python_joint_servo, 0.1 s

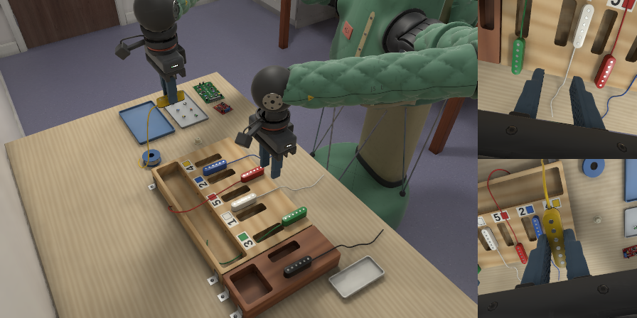R joints 108 -8 -87 51 -77 101 -130, 857 282 1071, 0 0 -100, 19 -98 0, 17. L joints -27 121 28 106 115 -80 39, 696 501 974, 0 0 -100, 18 -98 0, 32. Torso joints 469. Camera 986 1095 1623, -25 -68 -69, -93 36 -2
right.servo_j([1.882, -0.136, -1.520, 0.890, -1.335, 1.763, -2.271])
right.gripper.move(0.017)
left.servo_j([-0.474, 2.109, 0.483, 1.849, 2.009, -1.390, 0.679])
left.gripper.move(0.032)
torso.move(0.469)

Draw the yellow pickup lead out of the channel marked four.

right.servo_j([1.857, -0.073, -1.550, 1.055, -1.328, 1.701, -2.184])
right.gripper.move(0.000)
left.servo_j([-0.473, 2.110, 0.484, 1.849, 2.010, -1.391, 0.680])
